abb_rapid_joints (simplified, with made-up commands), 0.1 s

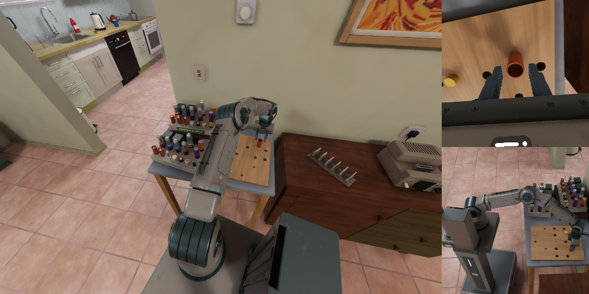R joints 81 67 -31 57 32 64 -22, 12 -675 82, 0 0 -100, -100 -5 0, 40. Torso joints 541. Base. Head -67 47. Camera -45 77 772, 27 -63 -73, -92 -40 0
MoveAbsJ [80.6,66.6,-30.7,57.0,31.6,63.8,-22.1], v10, fine, tool0;
g_MoveTo 39.8;
Set_torso [541.3];
Set_base [0.0,0.0,0.0];
Set_head [-66.5,47.0];

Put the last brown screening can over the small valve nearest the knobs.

MoveAbsJ [80.7,67.7,-30.2,56.9,31.8,62.5,-22.2], v100, fine, tool0;
